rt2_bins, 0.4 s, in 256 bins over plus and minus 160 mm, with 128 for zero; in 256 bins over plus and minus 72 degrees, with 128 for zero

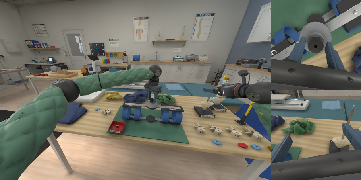R 523 -647 315, 93 -20 -29, -16 -97 17, 110. L 680 -302 195, -1 1 -100, 94 35 0, 42. Base. Camera 149 -31 536, 88 -24 -41, -26 -97 0

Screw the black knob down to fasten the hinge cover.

0 128 128 128 128 128 128 0 128 127 127 128 128 160 157 128 128 128
